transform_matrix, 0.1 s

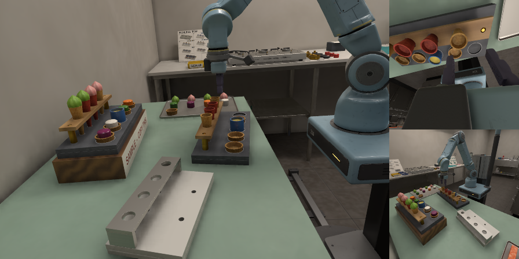R 495 -7 990, 0 0 -100, -12 -99 0, 54. Base. Camera 529 814 1186, 6 -93 -37, -100 -4 -8
matrix: 0.993 -0.118 -0.004 0.495 -0.118 -0.993 0.001 -0.007 -0.004 0.000 -1.000 0.990; gripper: 0.054
base: 0.000 0.000 0.000

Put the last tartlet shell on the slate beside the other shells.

matrix: 0.996 -0.087 -0.002 0.536 -0.087 -0.996 0.000 -0.039 -0.002 0.000 -1.000 0.986
